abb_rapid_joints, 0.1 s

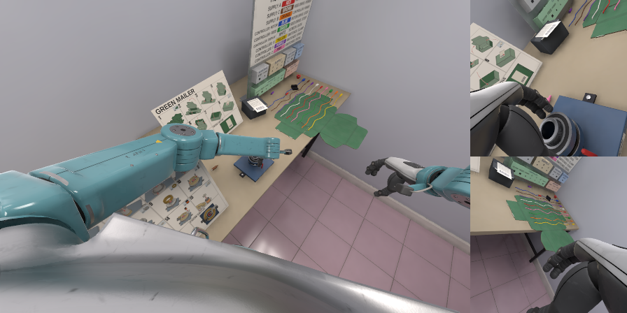R joints 71 82 -89 125 43 -51 60, 420 -352 222, 0 0 -100, 100 0 0, 57, tips 15 11 124, 24 83 125, 6 83 125. L joints 65 -2 -99 54 32 -75 107, 538 27 65, 0 0 -100, -85 -52 0, 73, tips 15 -2 124, 24 -91 125, 6 -91 125. Torso joints 420. Base. Head 14 55. Camera 105 17 666, 56 14 -82, 24 -97 0
T_ROB_R: MoveAbsJ [71.4,82.2,-88.8,124.7,43.2,-51.4,59.5], vmax, fine, tool0;
T_ROB_R: g_MoveTo 57.4;
T_ROB_R: Set_thumb [14.5,10.9,124.2];
T_ROB_R: Set_index [23.9,83.3,125.1];
T_ROB_R: Set_middle [6.3,83.1,125.0];
T_ROB_L: MoveAbsJ [64.9,-2.5,-99.2,54.2,32.1,-75.3,106.7], vmax, fine, tool0;
T_ROB_L: g_MoveTo 73.3;
T_ROB_L: Set_thumb [14.8,-2.5,124.3];
T_ROB_L: Set_index [24.4,-90.6,125.1];
T_ROB_L: Set_middle [6.3,-91.0,125.5];
Set_torso [419.7];
Set_base [0.0,0.0,0.0];
Set_head [14.0,54.8];

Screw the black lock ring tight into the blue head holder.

T_ROB_R: MoveAbsJ [71.4,82.3,-88.8,124.8,43.3,-51.4,59.5], vmax, fine, tool0;
T_ROB_R: g_MoveTo 57.7;
T_ROB_R: Set_thumb [14.7,10.6,124.2];
T_ROB_R: Set_index [23.9,84.0,125.5];
T_ROB_R: Set_middle [6.3,84.0,125.0];
T_ROB_L: MoveAbsJ [64.9,-1.0,-95.7,57.7,30.4,-78.6,105.6], vmax, fine, tool0;
T_ROB_L: g_MoveTo 74.0;
T_ROB_L: Set_thumb [14.9,-1.8,124.2];
T_ROB_L: Set_index [24.3,-91.3,125.1];
T_ROB_L: Set_middle [6.3,-90.9,125.5];
